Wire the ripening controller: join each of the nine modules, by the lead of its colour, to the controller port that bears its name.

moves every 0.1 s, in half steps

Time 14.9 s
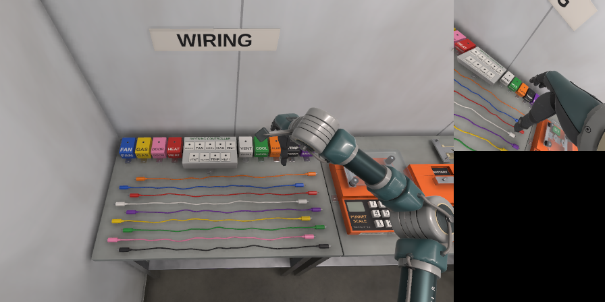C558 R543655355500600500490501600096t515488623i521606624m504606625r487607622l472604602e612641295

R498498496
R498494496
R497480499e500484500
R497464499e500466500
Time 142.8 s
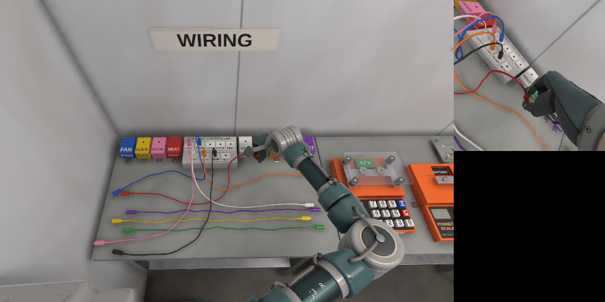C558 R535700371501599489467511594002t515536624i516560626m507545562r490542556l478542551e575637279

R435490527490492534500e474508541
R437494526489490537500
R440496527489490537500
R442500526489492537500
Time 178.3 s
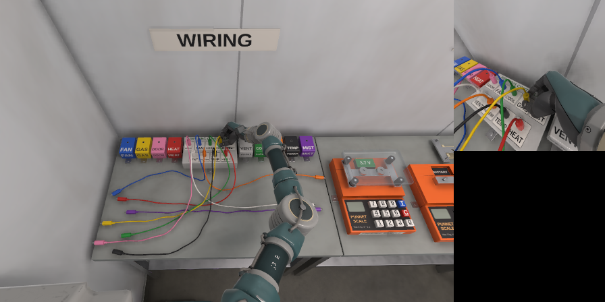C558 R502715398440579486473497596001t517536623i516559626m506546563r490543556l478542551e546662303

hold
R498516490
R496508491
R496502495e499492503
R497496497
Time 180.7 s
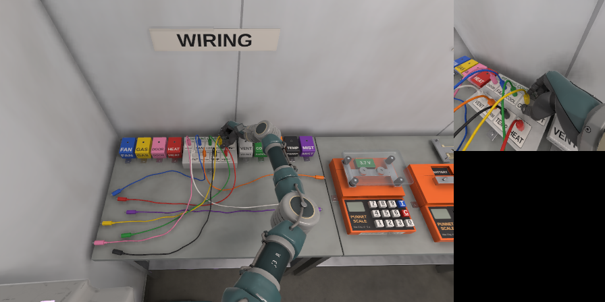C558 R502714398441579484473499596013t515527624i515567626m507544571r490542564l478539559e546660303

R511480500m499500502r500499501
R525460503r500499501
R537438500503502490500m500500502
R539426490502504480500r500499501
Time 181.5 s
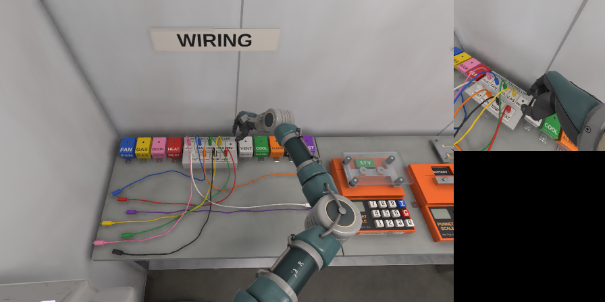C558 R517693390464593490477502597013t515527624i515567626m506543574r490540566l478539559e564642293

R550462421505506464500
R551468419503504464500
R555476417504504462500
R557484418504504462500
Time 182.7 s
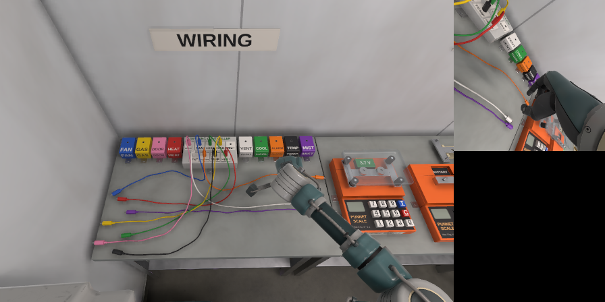C558 R558692342541591499492504600013t515527624i515567626m506543574r490540566l478539559e585633250

R560552445504506462500
R558558452506504461500
R558564461506504461500
R552568470505504464500
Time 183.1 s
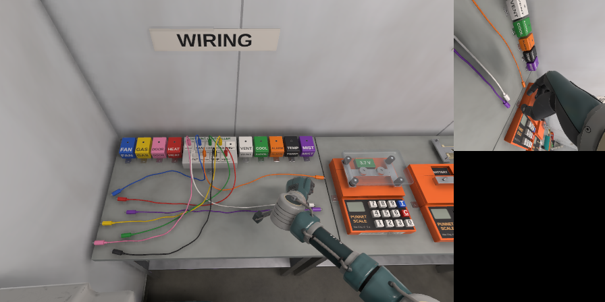C558 R571703332565576500497503600013t515527624i515567626m506543574r490540566l478539559e586635245

R546568479503504466500
R538562487505504470500
R527546493503504481500
R518532497
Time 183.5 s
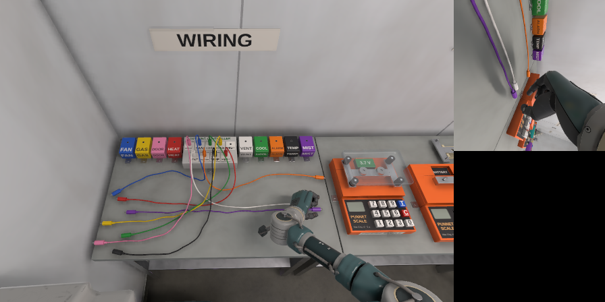C558 R580716329578562500500501600013t515527624i515567626m506543574r490540566l478539559e585638250

R510516498
hold
hold
hold
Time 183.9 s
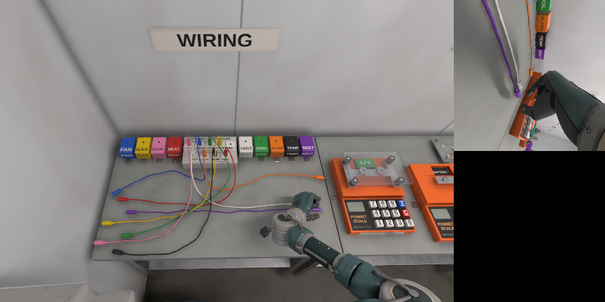C558 R582718329579562499500501600013t515527624i515567626m506543574r490540566l478539559e585639251

R509500507500498511500
R521504513500498522500
R525506514501500528500
R522512511500500530500
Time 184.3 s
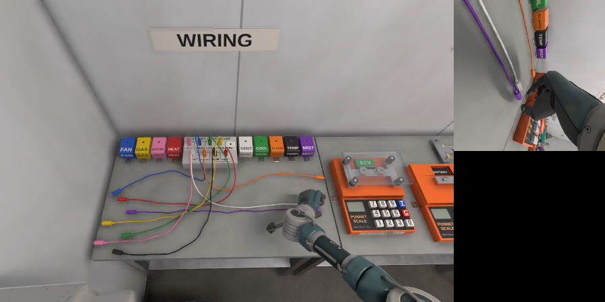C558 R586720331568573500500501600013t515527624i515567626m506543574r490540566l478539559e585637247

R518516508501500523500
R514520503501500517500
R506520500
R503516497
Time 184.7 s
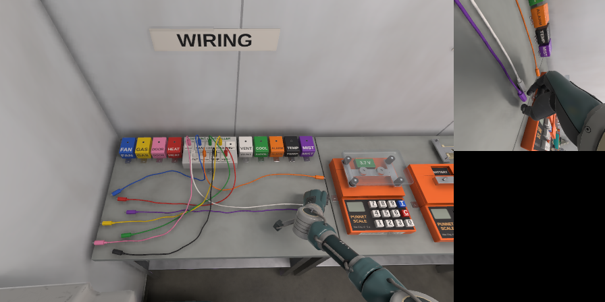C558 R588725332560580500500501600013t515527624i515567626m506543574r490540566l478539559e585637246

R498508490
R499502481
R499498477
R498498475
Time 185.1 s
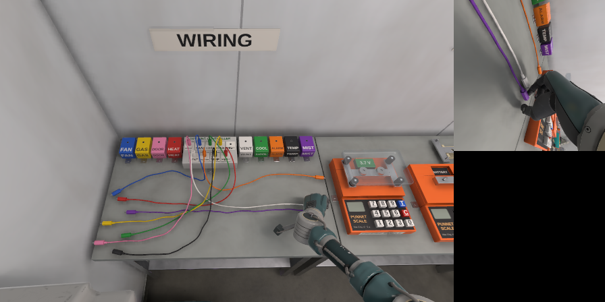C558 R588725329560580500500501600013t515527624i515567626m506543574r490540566l478539559e586636244

R499498477
R499498477
R499498477
R499500477
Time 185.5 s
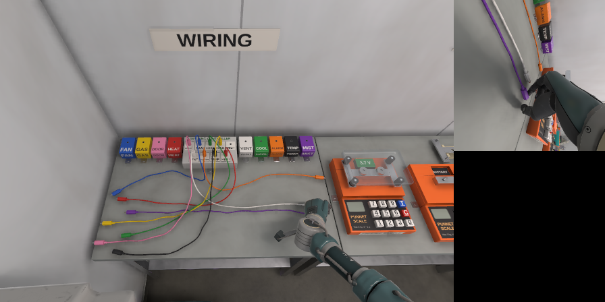C558 R588725324560580500500501600013t515527624i515567626m506543574r490540566l478539559e586635241

R499500477
R497496477
R497484486501498497500
R492470497501498493500
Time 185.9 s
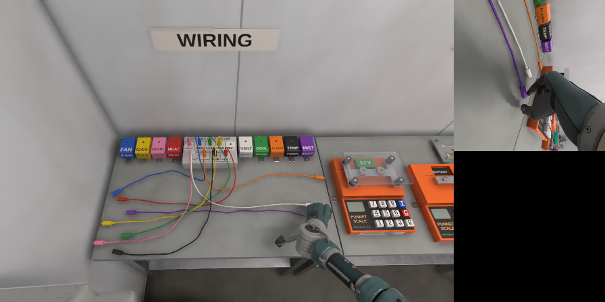C558 R588723321561579500499500600013t515527624i515567626m506543574r490540566l478539559e586633237

R481468501499500483500
R470474500499502472500
R456484499500500470500
R450492499500500474500
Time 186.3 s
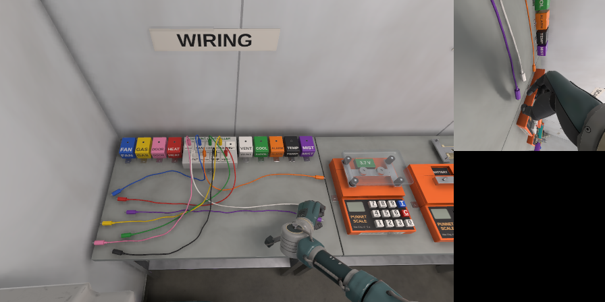C558 R582718321574567500499501600013t515527624i515567626m506543574r490540566l478539559e586635241

R456498499501500480500
R468500500502500488500
R482500499e498504522
R492500497499500498500
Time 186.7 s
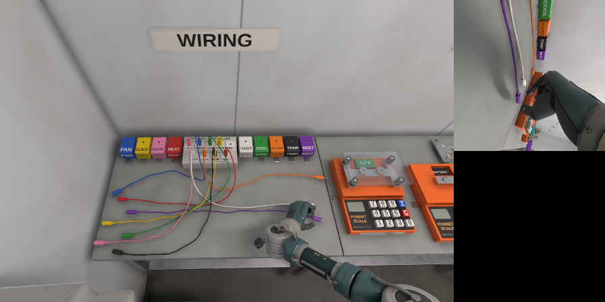C558 R577718321579561501499500600013t515527624i515567626m506543574r490540566l478539559e585638248

hold
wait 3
R498498501
R498500501
hold
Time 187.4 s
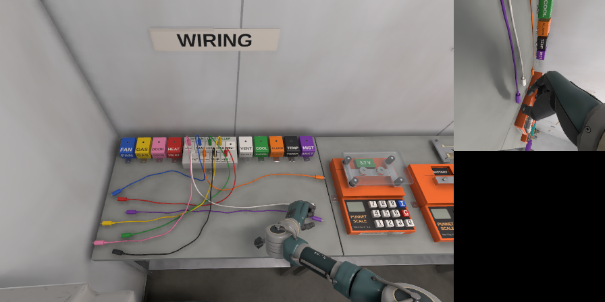C558 R577718322579561500499501600013t515527624i515567626m506543574r490540566l478539559e585638249

hold
R499498498
hold
R499494503501506502500
R497488508500514506500
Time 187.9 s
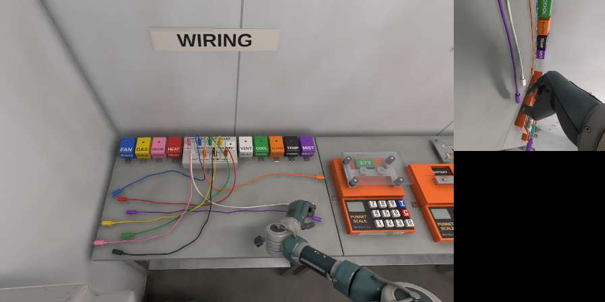C558 R577718322578562498502500600013t515527624i515567626m506543574r490540566l478539559e585638249

R496486512502520510500
R497490514501526513500
R501494513502528514500
R502498510501526513500
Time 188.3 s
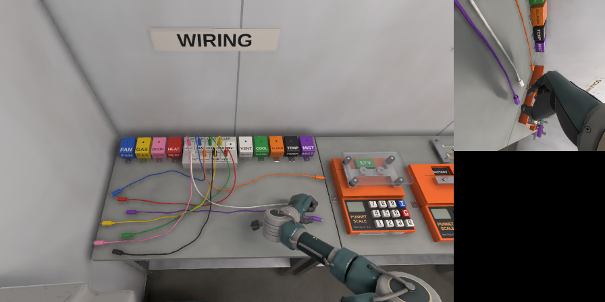C558 R577717325571569485520500598013t515527624i515567626m506543574r490540566l478539559e584639254

R502500506501518508500
R499500503502508504500
hold
hold
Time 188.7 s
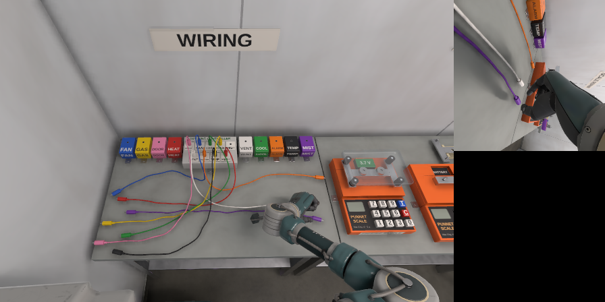C558 R577717325568571482526500597013t515527624i515567626m506543574r490540566l478539559e584639256

R514512498500502500500
R530526499500504500500
R535536496500504500500
R528536495500504500500
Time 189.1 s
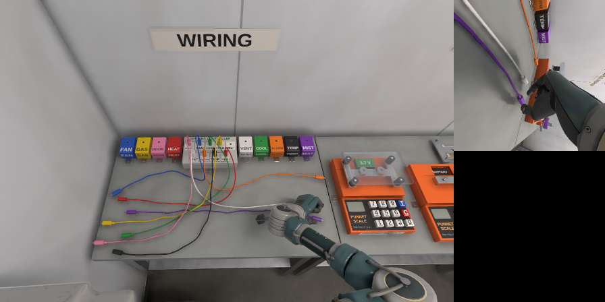C558 R583723325567571480528501596013t515527624i515567626m506543574r490540566l478539559e584640256

R519532494
R509524496
R503514497
Rt501500500
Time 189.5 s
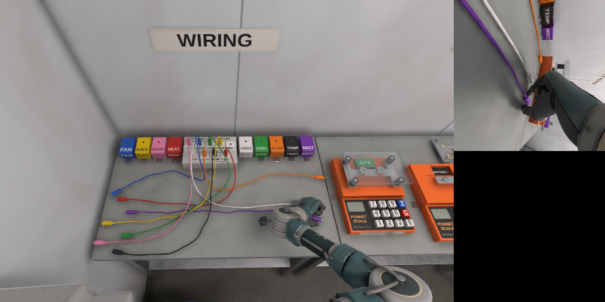C558 R585726325567571479529500596012t514527624i515566625m506543574r490540566l478539559e583641257

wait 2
R498502496t501505500i501495500
R498500496
Rt501505500i501494500
R498500496t501504500i501493500
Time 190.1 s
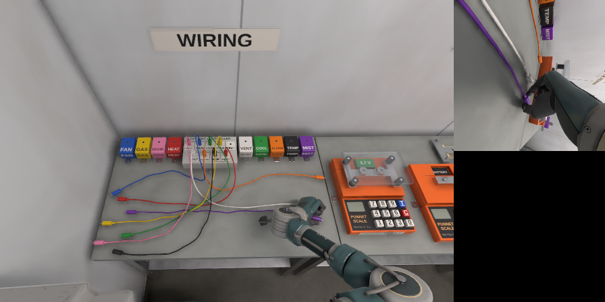C558 R585726325567571480529500596007t515531624i515564626m506543574r490540566l478539559e583641257

Rt500504500i501493500
Rt500504500i501492499
Rt500501500i501494499
Rt501511497i502485495m500500499r500500499l501501499
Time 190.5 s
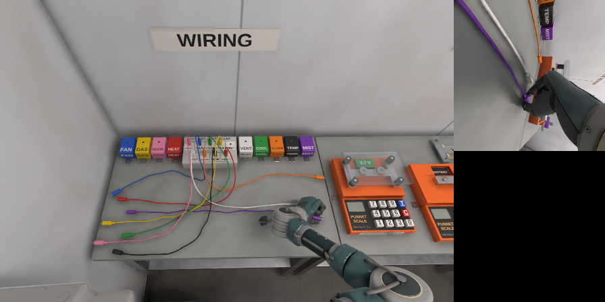C558 R585726325567571480529500596003t515534625i515561627m506543574r490540566l478539559e583641257

Rt503522491i505475489m500500497r500500497l501501498
Rt504529486i507468484l501501497
Ri506470485m500500497r500500497
Rt503529487i506469485m500500497r500500497l500500498
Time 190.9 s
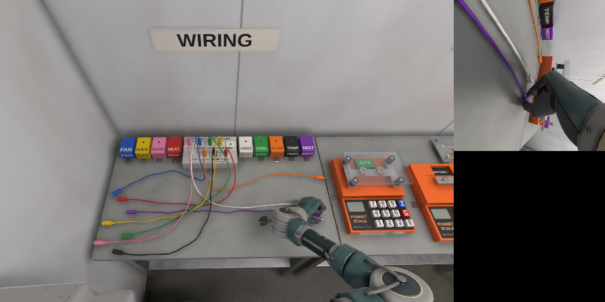C558 R585726325567571479529500596001t515535624i516558626m506544571r490540563l479540556e583641257

R497498497m500500497r500500497l500500498
R495480504m500500497r500500497l500500498
R489458515
R478442541501498508500t503522492i504476490m500500497r500501497l500501498
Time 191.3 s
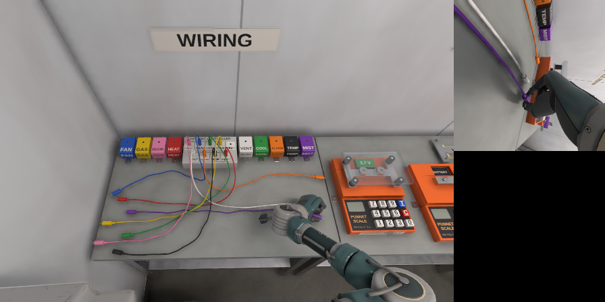C558 R585722326567571479529501596001t515535624i516558626m506544568r490540560l479540554e583640256

R467440563501496519500t502514496i502484494m500500497l500501498
R459444579502494527500t502513496m500500497r500501498l500501498
R453454586502494532500m500500497r500501498e492488533
R449462586504492535500t502515495i503485495m500501498l500501499e489484541
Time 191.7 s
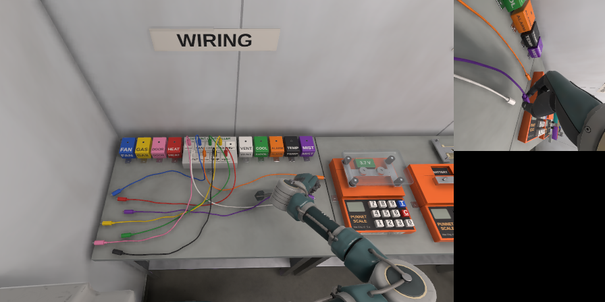C558 R576712342554582482525504597002t515534624i516558626m506544564r490541557l478541552e582638261

R446466585504492535500e485492543
R443468582504492535500t502516495i503483494m500501499r499502499e484494545
R440474581504492535500t502514495i502484494
R439472579505492534500
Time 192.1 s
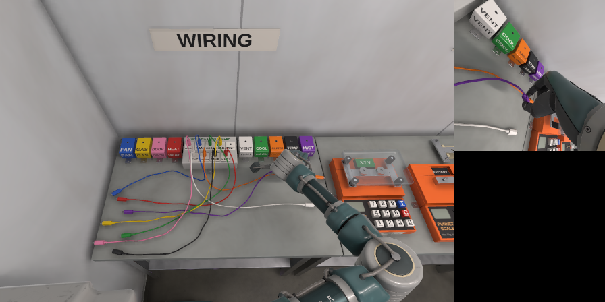C558 R564707361532594487518508598003t515534624i516558626m506545563r490543556l478542551e579636271

R438476575504492535500t502515495
R436478571504492535500t502518494i503482493
R435482568504492537500t502515495i502485495
R435482563504492537500t502517495i502484494
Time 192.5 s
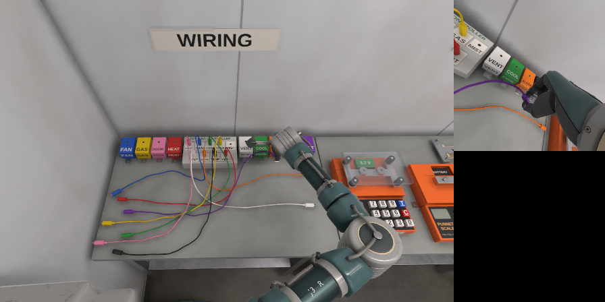C558 R550702377507599490510509599003t515534624i517558626m506545563r490543556l478542551e573637281

R436484559504492537500
R433486553504492537500t502515495i502485494
R434488549503492538500t502516495i503483494
R438488543503492540500t502515495i503485495
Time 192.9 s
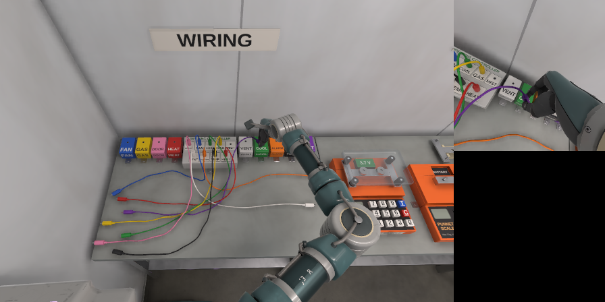C558 R536700389481598492502509600003t515534624i516558626m506545562r490543556l478542551e567640290

R439492536505490539500
R442496528505492539500t502516495i502483494
R444500523503492540500t502515495i501484494e469532524
R448504515503492540500
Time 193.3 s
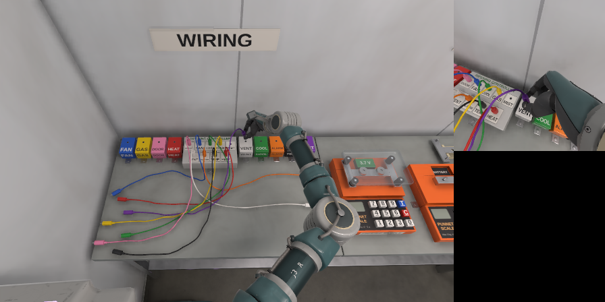C558 R523698397454589492494505600003t515534624i516559626m506545562r490543556l478542551e561646295

R452510509504492537500
R460520501503492538500
R467526498503492538500
R478532498502494525500
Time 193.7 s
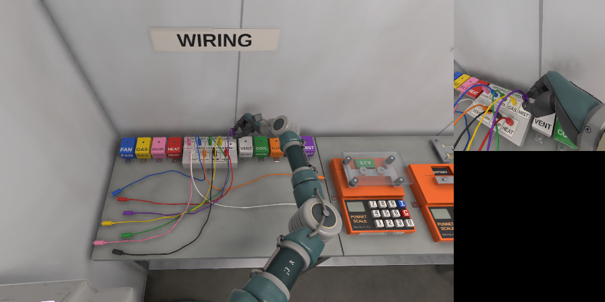C558 R514702398433573491487500599003t515534624i516558626m506545562r490543556l478542551e555656298

R487530499503498512500
R493516499
R497506497500500500500
hold
